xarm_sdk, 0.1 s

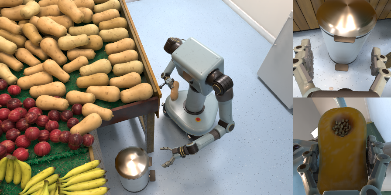R 139 -132 454, 33 93 16, -29 26 -92, 88. L 600 255 426, 75 -46 -48, -52 -85 -1, 104. Camera 1024 681 1864, -36 -50 -79, -80 60 -1
right.set_servo_cartesian([139.2, -131.9, 454.2, -80.1, 20.6, -15.8])
right.set_gripper_position(716)
left.set_servo_cartesian([599.9, 255.5, 425.7, -179.2, -61.4, -32.2])
left.set_gripper_position(850)

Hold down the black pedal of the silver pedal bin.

right.set_servo_cartesian([139.3, -131.9, 436.0, -80.1, 20.6, -15.8])
right.set_gripper_position(580)
left.set_servo_cartesian([600.9, 255.0, 408.3, -179.3, -61.9, -32.2])
